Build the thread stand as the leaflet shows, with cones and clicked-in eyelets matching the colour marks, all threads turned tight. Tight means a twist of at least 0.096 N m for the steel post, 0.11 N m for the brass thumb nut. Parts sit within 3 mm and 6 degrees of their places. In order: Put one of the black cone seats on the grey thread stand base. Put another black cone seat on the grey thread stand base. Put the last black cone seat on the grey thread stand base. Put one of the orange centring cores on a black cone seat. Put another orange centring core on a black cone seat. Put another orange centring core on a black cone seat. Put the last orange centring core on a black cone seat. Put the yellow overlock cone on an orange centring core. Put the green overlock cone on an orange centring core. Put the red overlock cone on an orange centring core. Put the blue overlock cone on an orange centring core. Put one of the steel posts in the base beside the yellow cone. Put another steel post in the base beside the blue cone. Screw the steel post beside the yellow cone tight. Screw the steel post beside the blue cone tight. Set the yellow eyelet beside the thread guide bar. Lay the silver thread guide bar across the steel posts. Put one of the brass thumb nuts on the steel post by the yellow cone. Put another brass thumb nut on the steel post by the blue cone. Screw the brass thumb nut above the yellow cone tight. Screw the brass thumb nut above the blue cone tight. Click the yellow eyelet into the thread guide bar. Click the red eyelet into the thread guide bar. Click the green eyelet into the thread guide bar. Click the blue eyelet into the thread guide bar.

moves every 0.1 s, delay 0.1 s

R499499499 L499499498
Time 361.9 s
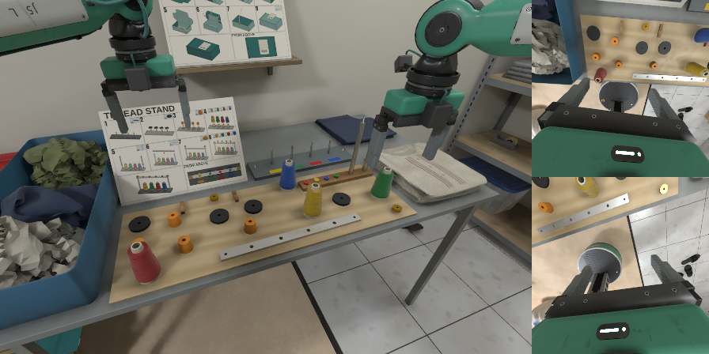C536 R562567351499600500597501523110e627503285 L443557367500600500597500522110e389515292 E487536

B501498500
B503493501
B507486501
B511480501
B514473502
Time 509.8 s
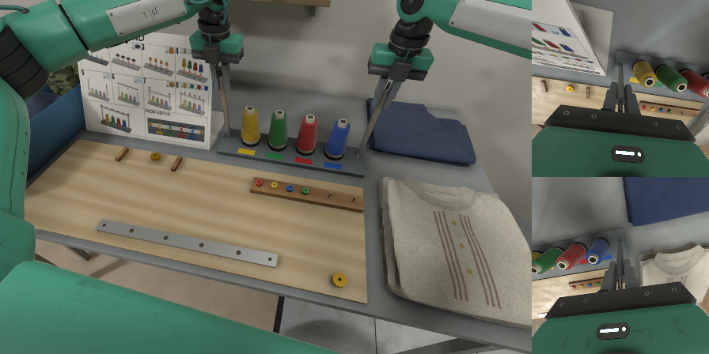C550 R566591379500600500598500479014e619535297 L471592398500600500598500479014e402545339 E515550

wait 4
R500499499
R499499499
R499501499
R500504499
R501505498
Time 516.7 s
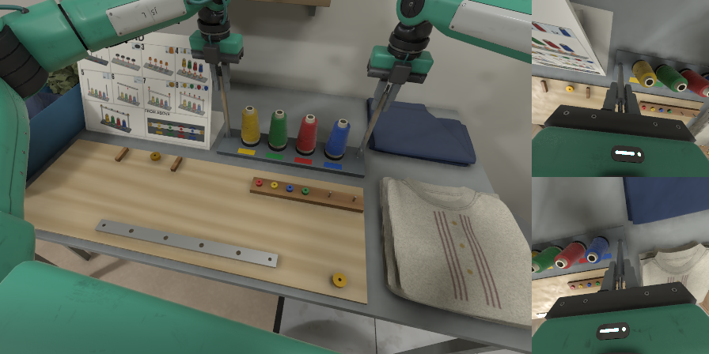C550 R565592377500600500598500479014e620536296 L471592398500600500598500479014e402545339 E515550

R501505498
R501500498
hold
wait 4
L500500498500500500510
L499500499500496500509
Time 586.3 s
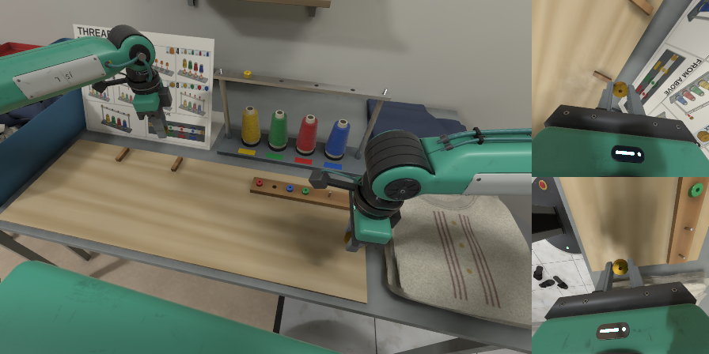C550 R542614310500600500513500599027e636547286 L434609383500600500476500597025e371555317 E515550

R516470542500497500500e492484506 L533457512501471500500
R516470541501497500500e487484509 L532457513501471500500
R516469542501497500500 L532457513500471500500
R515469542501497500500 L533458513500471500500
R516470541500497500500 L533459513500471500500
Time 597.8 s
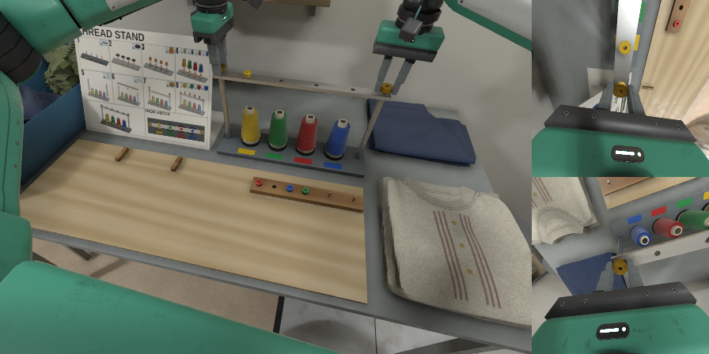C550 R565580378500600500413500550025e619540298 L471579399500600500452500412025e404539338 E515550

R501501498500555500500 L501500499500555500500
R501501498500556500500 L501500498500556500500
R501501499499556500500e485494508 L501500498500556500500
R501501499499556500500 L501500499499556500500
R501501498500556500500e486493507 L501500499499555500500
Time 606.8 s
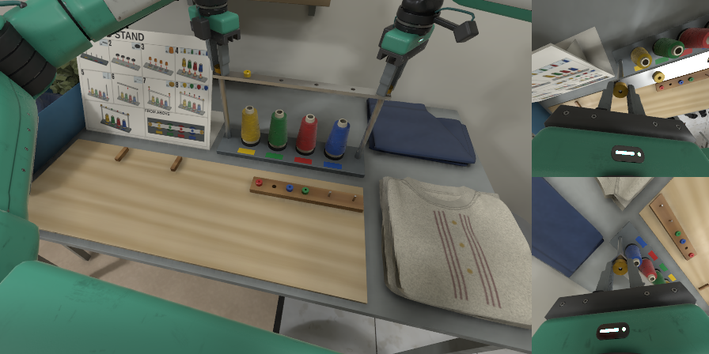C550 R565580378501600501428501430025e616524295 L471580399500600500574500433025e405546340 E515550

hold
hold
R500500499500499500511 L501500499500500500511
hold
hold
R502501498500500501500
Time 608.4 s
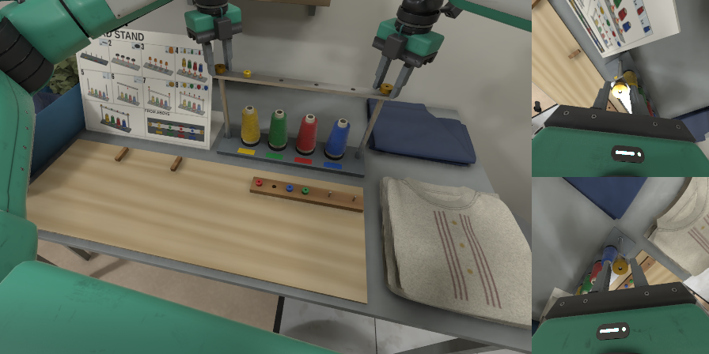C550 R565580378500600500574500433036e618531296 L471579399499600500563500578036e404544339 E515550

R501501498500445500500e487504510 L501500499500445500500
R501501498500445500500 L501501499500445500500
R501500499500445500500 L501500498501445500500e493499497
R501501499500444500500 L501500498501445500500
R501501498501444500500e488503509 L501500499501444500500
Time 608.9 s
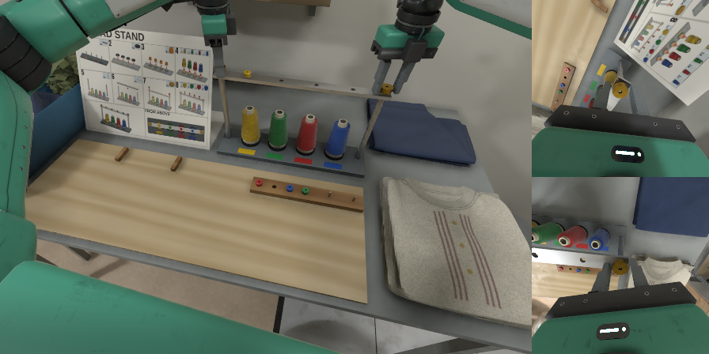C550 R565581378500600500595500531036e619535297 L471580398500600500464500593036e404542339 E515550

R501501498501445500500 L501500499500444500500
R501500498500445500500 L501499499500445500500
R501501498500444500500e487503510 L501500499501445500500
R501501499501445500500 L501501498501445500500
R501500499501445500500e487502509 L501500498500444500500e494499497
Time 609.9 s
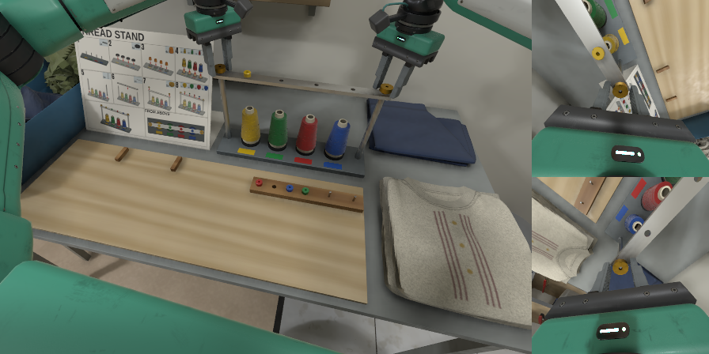C550 R565581378500600500424500566036e619540298 L471580399500600500439500421036e404539338 E515550

R501500498500445500500e487500508 L501500498501445500500
R501501498500457500464 L501500498501458500464
R501500499500479500500 L501500498500480500500
R501501499 L501500499500495500500
hold
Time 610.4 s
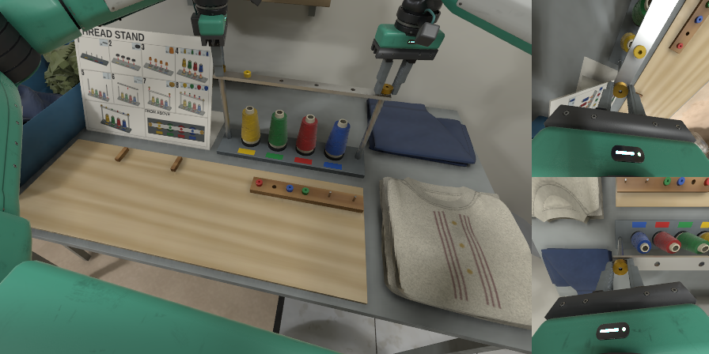C550 R565581378500600500400500500025e619541298 L471580399500600500505500400025e404539338 E515550

R501501499500513500500 L501500499500513500500
R501501499500535500500 L501500499500535500500
R501501499500551500500e487494507 L501500498499550500500
R501501499500555500500 L501500498499555500500
R501501499500555500500 L501500498500555500500e495504499
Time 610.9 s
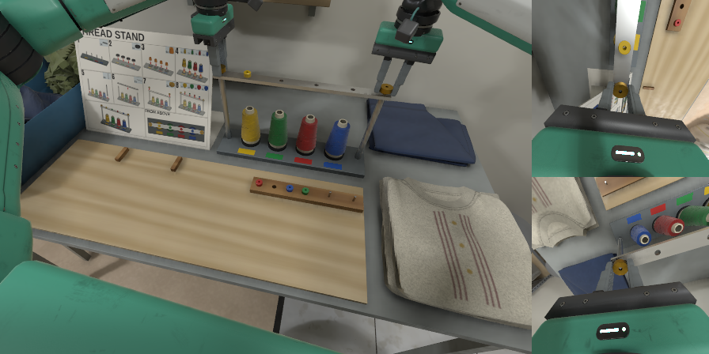C550 R565581378500600500416500554025e619540298 L471580399500600500452500413025e404540339 E515550

R501501499500555500500e487493506 L501500499499555500500
R501501498500555500500 L501500499499556500500
R501501499500555500500 L501500498500556500500
R501501499500556500500e486495508 L501500498500555500500
R501501498500556500500 L501500498500555500500
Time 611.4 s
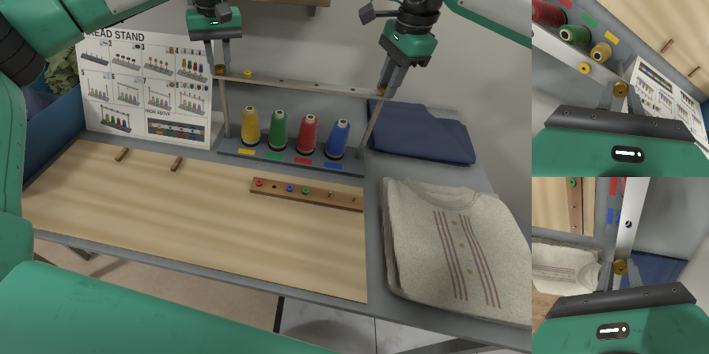C550 R565581378500600500505500600025e619538297 L471580399500600500400500500025e404541339 E515550

R501501498500555500500e486493507 L501500498500555500500
R501501498499555500500 L501500499500556500500
R501501498499555500500e485494508 L501500498500555500500
R501501498500555501500 L501500498500555501500
R501501498500555501500e486494508 L501500499500555501500
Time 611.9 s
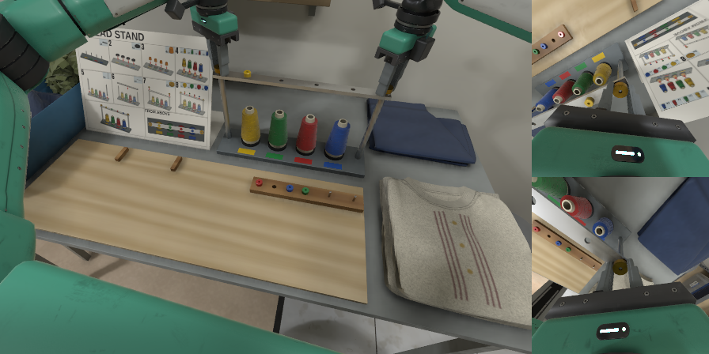C550 R565581378501600500589499545025e619535297 L471580398500600501450500587025e404543339 E515550

R501501498500556501500 L501500499499556500500
R501501498500555500500e485493507 L500500498499555500500e494503499
R500501498500555501500 L500500498500555500500
R500501498500555501500e485493508 L501500499500555501500
R500501498500555501500 L501500499499556501500
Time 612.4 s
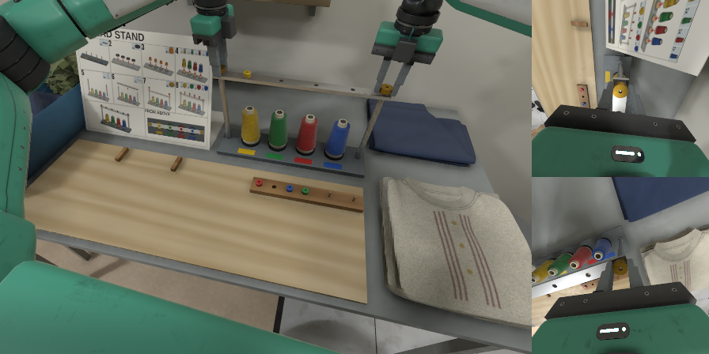C550 R565581378501600501583500444025e618531296 L471580398500600501551499586025e404544339 E515550

R500501498500555501500e485493508 L501500499500556500500
R500501498500555501500 L501500499500555500500
R500501498500556500500e485492507 L501500499499555501500
R500501499500556501500 L501500499500555501500
R500501499500555501500e484491507 L501500499500556500500
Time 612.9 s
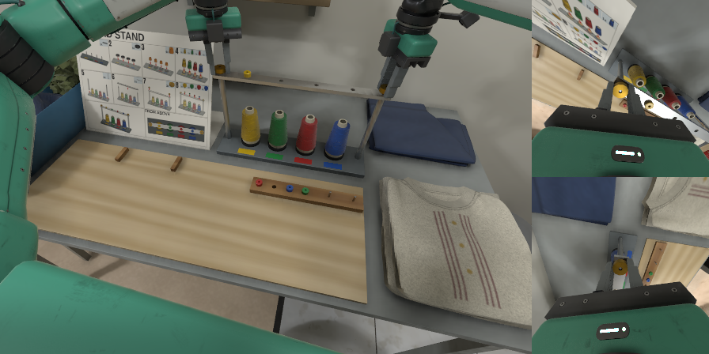C550 R565581378501600500492501400025e617528295 L471580399500600500600500498025e404545340 E515550

R500501498500555500500 L501500499500556500500
R500501498500542500500 L501500499500542500500
R500501499500520501500 L501500499500520500500
hold
hold
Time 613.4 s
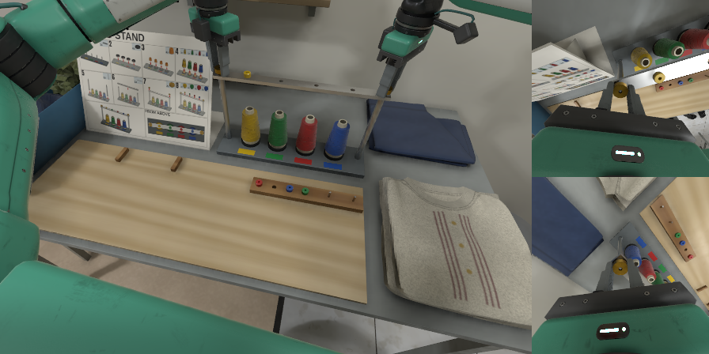C550 R565581378501600501429501429025e616525295 L471580399500600500574500433025e404546340 E515550

hold
hold
R500501499500500500511 L501500499500500500511
hold
hold
hold
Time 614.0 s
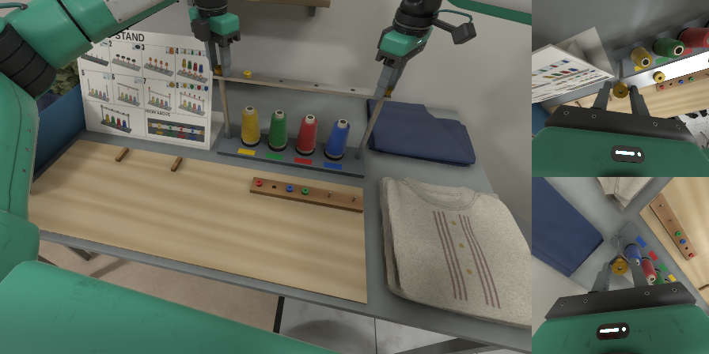C550 R565581378501600501429501430036e616525295 L471580399500600500574500433036e404546340 E515550

R502500498500487501500 L502500498500487500500
R502500498500465501500e488504509 L501500498500465500500
R502501498500450500500 L501500498500450501500e494499497
R501501498500445500500 L501500499500445501500
R501501498500444500500 L501500499501445500500
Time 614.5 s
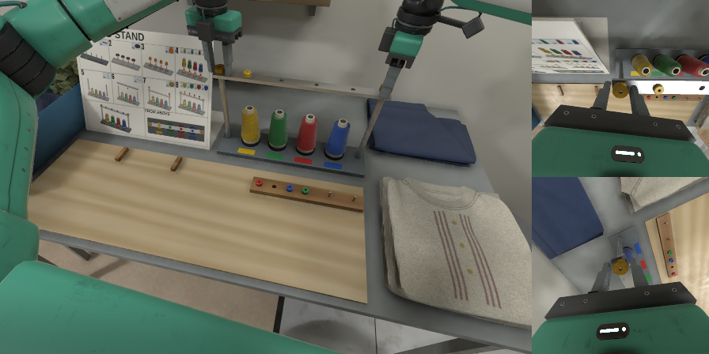C550 R565581378500600500468500405036e617526295 L471580398500600500596500473036e405545340 E515550

R501501499501445500500e488507511 L501501499501445500500
R500501499501445500500 L501500499501444500500
R501500499501445500500e488505510 L501499498500445500500
R501501498500444500500 L501500498500445500500
R501500498500444500500 L501500499501444500500
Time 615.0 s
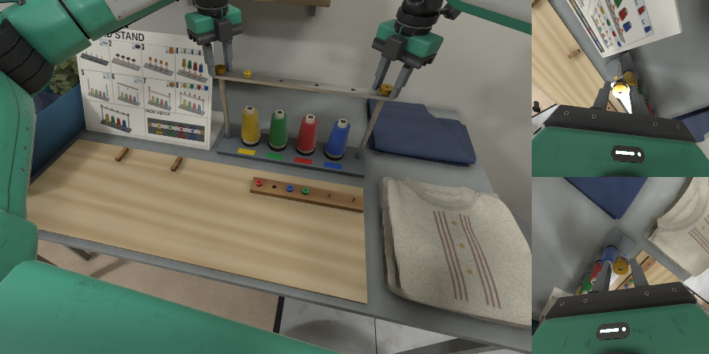C550 R565581378500600501574500433036e618532296 L471580398499600500563500577036e405544340 E515550

R501501499500445500500e487505510 L501500499501445500500e493499497
R501501499500445500500 L501500498500445500500
R501501498501445500500e488503509 L501500498500445500500
R501501498501445500500 L501500499501445500500
R501500498500445500500 L501500499501444500500
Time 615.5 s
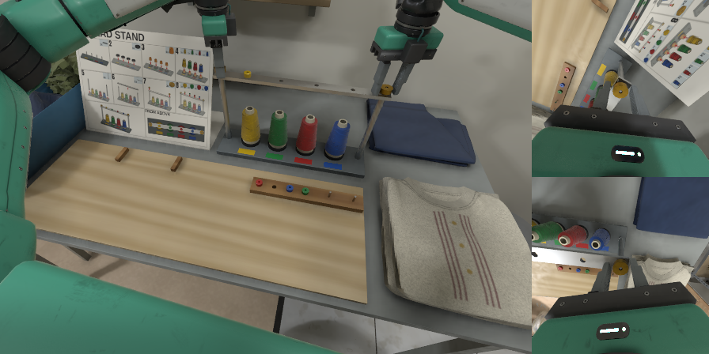C550 R565581378500600500598500521036e619534297 L471580398500600500474500596036e404543339 E515550

R501501499500444500500e486503510 L501500499500444500500
R501501499500445500500 L501500499500445500500
R501500498501445500500 L501500498501445500500e493499497
R501501498501444500500 L501500498501445500500
R501500498501444500500e487504510 L501500498500444500500
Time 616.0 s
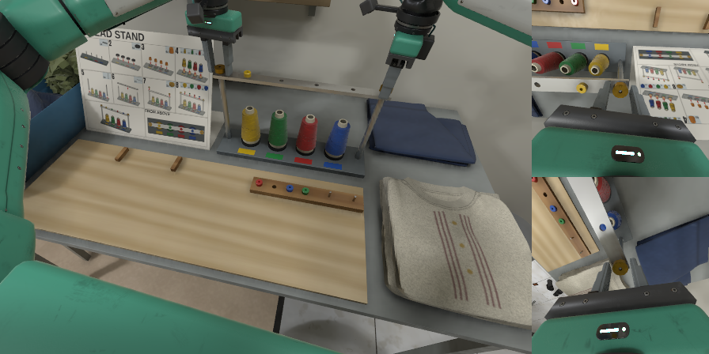C550 R565581378500600500520500598036e619538297 L471580399500600501401500514036e404541339 E515550

R501501499500445500500 L501501499500444500500
R501501499500445500500e486500509 L501500499500445500500
R501501499501445500500 L501500499500445500500
R501500498501444500500 L501500498500444501500
R501501498500444500500e487502509 L501500498500444501500e495498497
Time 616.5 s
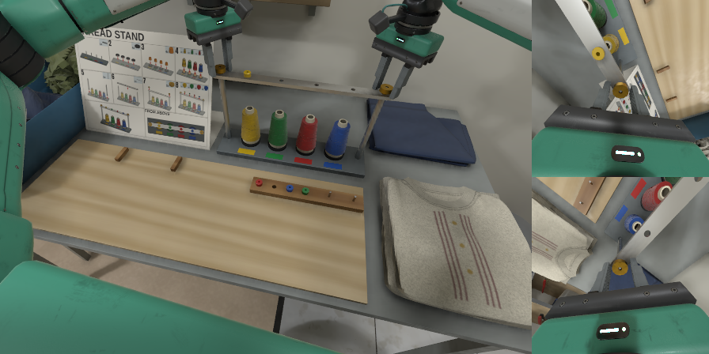C550 R565581378500600500424500565036e619540298 L471580399500600500439500420036e404540339 E515550

R501501499500445500500 L501500499501445500500
R501500498501457500464 L501500499501458500464
R501501498501479500500 L500500498500480500500
R501501499500495500500 L501500498
R501501499
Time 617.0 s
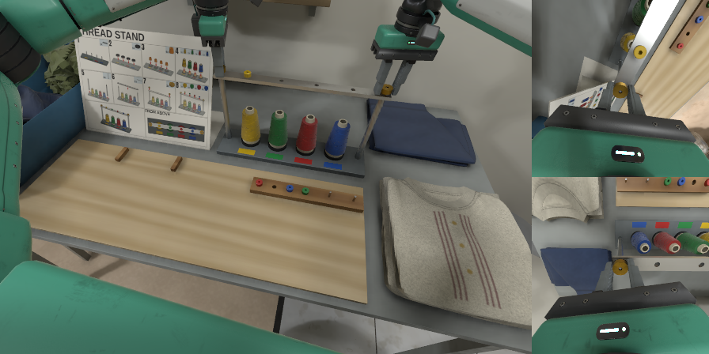C550 R565581378500600501400500499025e619542298 L471580399500600501506501400025e404538338 E515550

R501501499500513500500 L501500499499513500500
R501501499500535500500e487494507 L501500499499536500500
R501501499500549500500 L501500498500551500500
R501501499500553500500 L501500498500555500500
R501501499500553500500e487493506 L501500499499556500500
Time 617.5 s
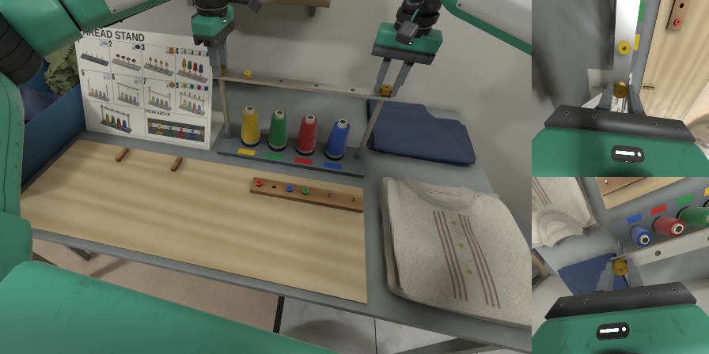C550 R565581378500600500414500552025e619541298 L471580399500600501451501413025e404540339 E515550

R501501498500553500500 L501500499499557500500
R501501498500554500500 L501500498500557500500e495504499
R501501499500554500500 L501500498500556500500
R501501499500553500500e486496508 L501500499500556500500
R501501498500554500500 L501500499500556500500
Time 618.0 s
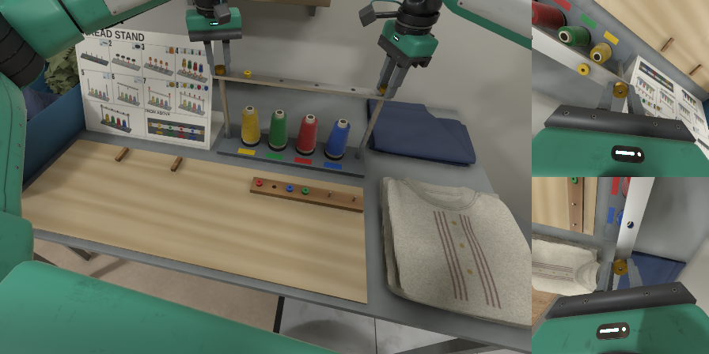C550 R565581378501600501500499600025e619538298 L471580399500600500400500502025e404541339 E515550

R501501498500554501500e487493507 L501500498500556500500
R501501499500554501500 L501500498500557501500
R501501498499554500500 L501500499500557501500
R501501498500553500500e486494507 L501500499499556500500
R501501498500553501500 L501500498499556500500
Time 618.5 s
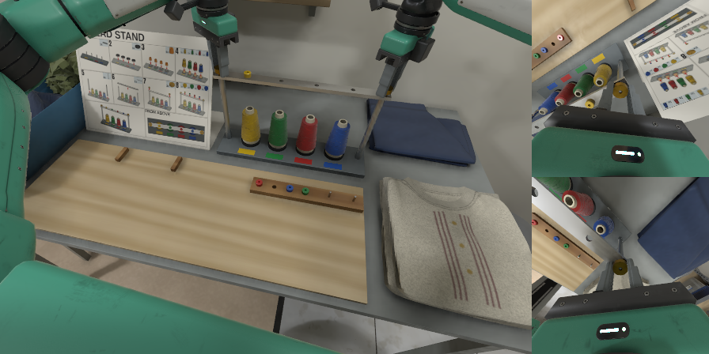C550 R565581378501600500585499552025e619535297 L471580399500600500455500589025e404543339 E515550

R501501498500554501500e486494508 L501500498500556500500
R501501498500554501500 L501500499500557500500
R500501498500553501500e486493507 L501500499499557500500e495503498
R500501498500554501500 L501500499499556501500
R500501498500554501500 L501500498500556500500
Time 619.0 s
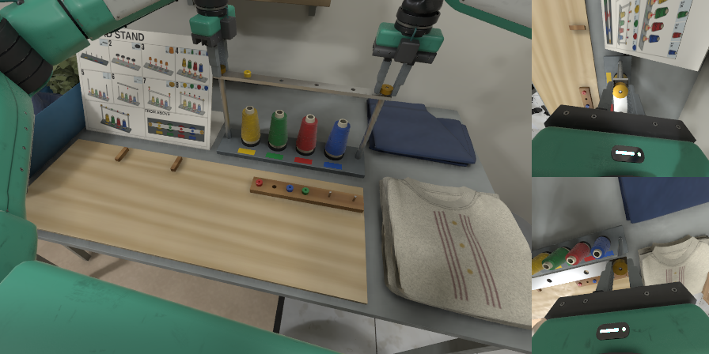C550 R565581378501600500589500454025e618532296 L471580399500600500557500582025e404544339 E515550

R500501498500554501500e486493507 L501500499500557500500
R500501498500553500500 L501500499500556501500
R500501498500548500500 L501500498500550501500
R500501499500538501500e485494508 L501500499500540501500
R500501498500531501500 L501500499500532501500
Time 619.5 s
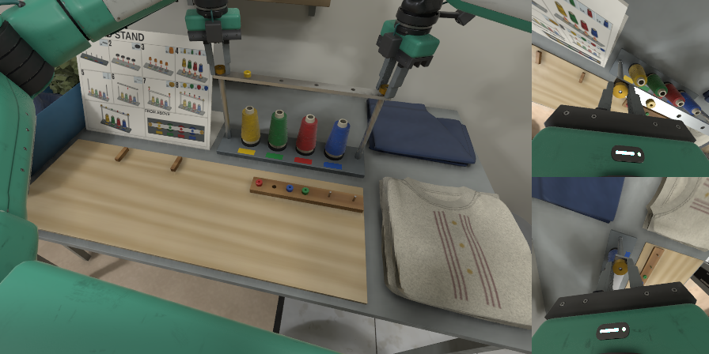C550 R565581378501600500513500401025e617529296 L471580398500600500600500496025e404545340 E515550

R500501498500530500500 L501500499500530501500
R500501499500523500500 L501500499500523500500
R500501499500510500500 L501500499500511500500
hold
hold
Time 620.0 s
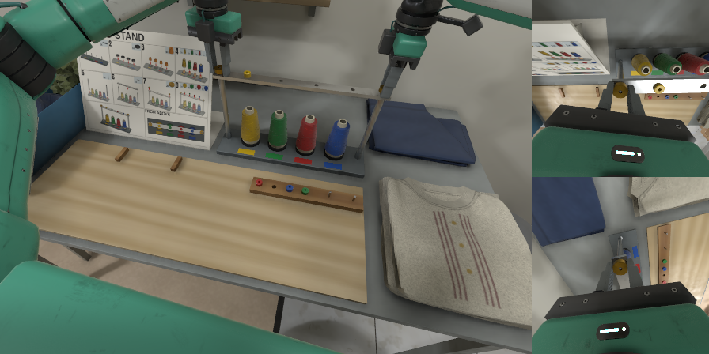C550 R565581378501600500475500403025e617528296 L471580399500600500591500460025e404546340 E515550

R501501498500508500500
R501501499500514500500
R501501499500510500500e485496508
hold
hold
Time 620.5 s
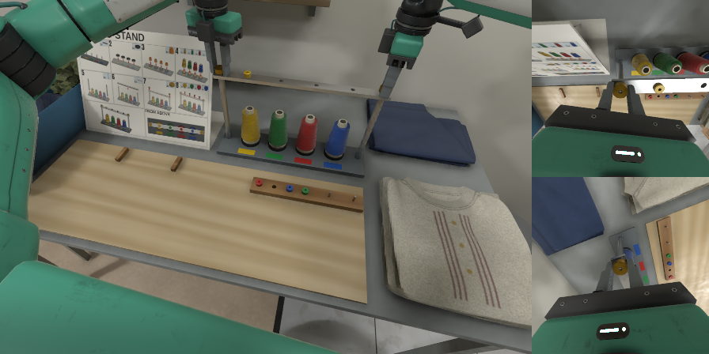C550 R565581378501600500462501407025e617526295 L471580399500600500591500459025e404546340 E515550

R501501499500505500500
R501501498500510500500
hold
hold
hold
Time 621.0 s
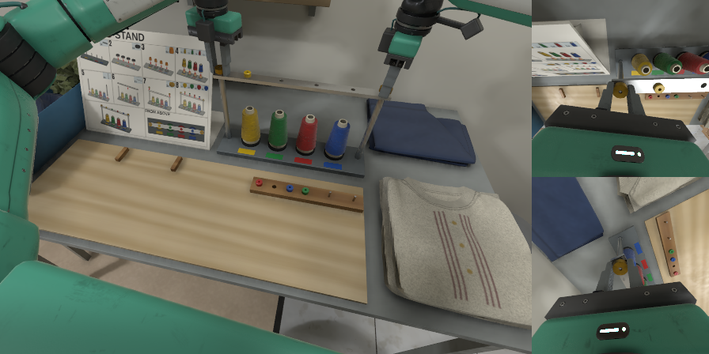C550 R565581378501600500455501411025e617526295 L471580399500600500591500459025e404546340 E515550

R501501499500501500517 L501500499500500500517
hold
hold
L501500498
R501497498 L501497498
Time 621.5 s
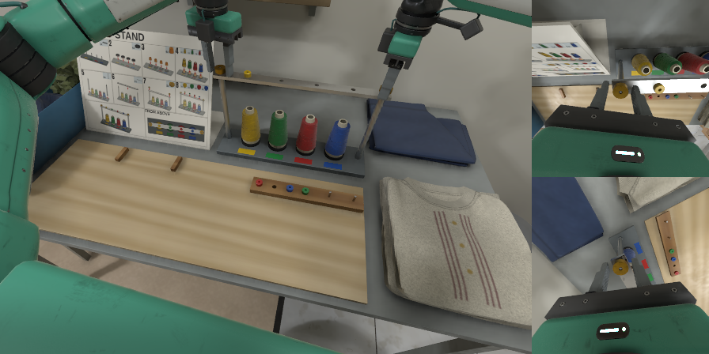C550 R565581378501600500454500411042e617526295 L471580399500600500591500459042e404546340 E515550

R502490497 L501491498
R504484493500497501500 L505484497500499500500
R509482487500493500500 L510477496500497501500
R517487477500488500500 L519477495500494501467e509488501
R524495466500482500500 L529483493500490500500e512484501
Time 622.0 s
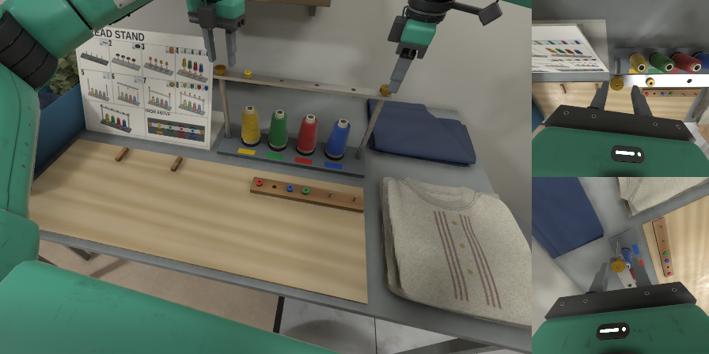C550 R569574373501600500464500407042e622523290 L475571398500600500593500464038e409541340 E515550

R529502459500477500500 L532491492500488500462e512486501
R531505456500475500500 L529499492500490500500e510494502
R531505456500475500500 L520505495500493500500
R529505458500476500500e523504474 L510507497500496500500
R525504464499479500500e517502478 L504507498
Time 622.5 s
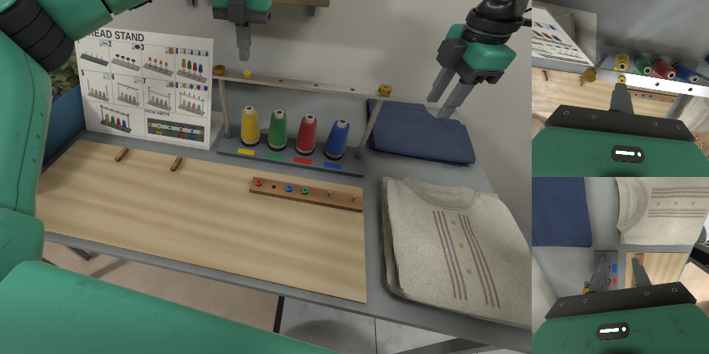C550 R585575350500600501508501400042e641527271 L487571395499600500598501479000e416536342 E515550

R521503470499483500500
R516503477500487500500 L501502499
R511503485500491500500
R507502491499495500500
hold
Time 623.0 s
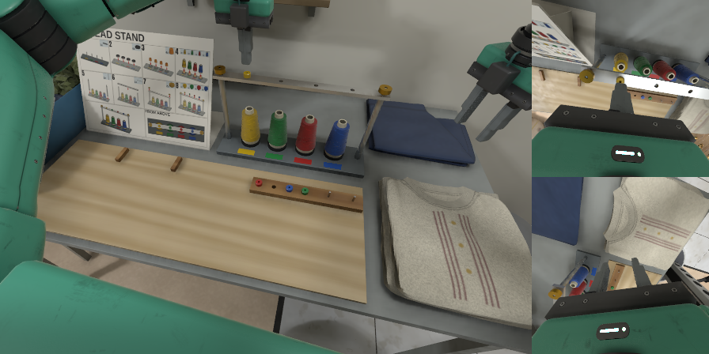C550 R592576340500600501530501405042e648530261 L487572395500600500598500479000e416537343 E515550

R501501498
hold
hold
L501505498
L501509499
L501511499
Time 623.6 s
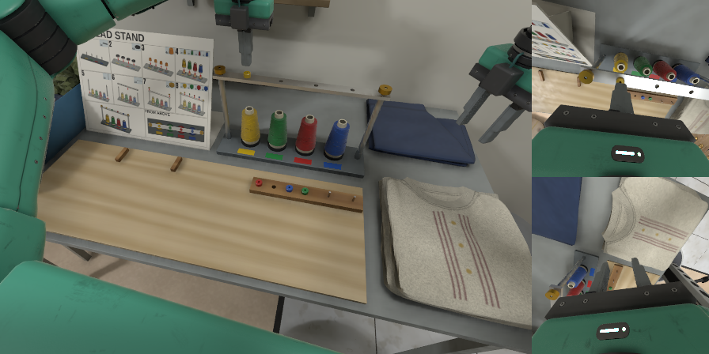C550 R592577340500600500530500405042e649530261 L487574395500600500598500479000e416538343 E515550

L501511499
L501510499
L500508499
L500508498
L501510498
